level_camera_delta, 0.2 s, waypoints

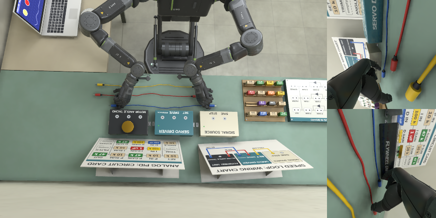R -221 1224 375, -77 64 -8, 13 3 -99, 55, tips 15 -1 125, 15 94 125, 6 44 74, -10 40 66, -22 39 60. L 288 1223 380, 76 64 -10, 15 -3 99, 55, tips 15 0 124, 15 -95 125, 6 -44 75, -10 -40 67, -21 -39 59. Base. Camera 2066, 3 97 26, 100 -3 0

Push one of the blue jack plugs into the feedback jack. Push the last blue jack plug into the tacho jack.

R501503500500500500501t500500500i500500500m500500500r500500499l500500500 L500503500500500500499t500501500i500500500m500500500r500500500l500500500 B500500500
